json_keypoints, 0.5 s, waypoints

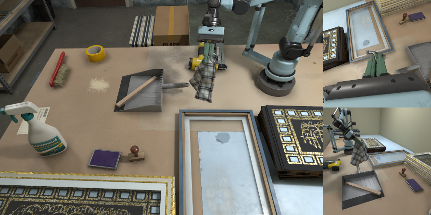R 310 -172 224, 56 43 -70, 61 -79 0, 7. Camera 904 262 776, -41 -52 -75, -74 67 -5
{"arm": {"points": [242.7, -224.0, 308.4, 302.0, -161.4, 223.9, 318.2, -182.4, 223.9]}}

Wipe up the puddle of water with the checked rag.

{"arm": {"points": [242.7, -224.2, 308.2, 302.5, -162.2, 223.8, 317.8, -181.9, 223.8]}}
